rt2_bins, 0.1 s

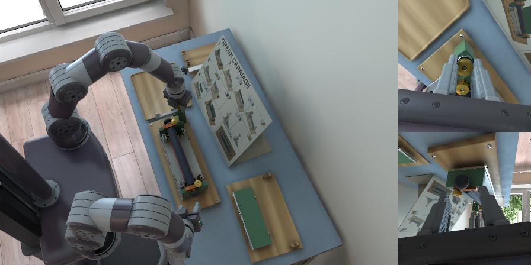R 357 -166 137, 35 64 -69, -94 24 -25, 46. L 459 235 128, 7 7 -100, 65 -76 -1, 24. Base. Camera 270 -590 1474, 14 45 -88, 94 -34 -2

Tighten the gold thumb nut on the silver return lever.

0 128 128 128 128 128 128 130 128 128 128 129 128 174 149 128 128 128
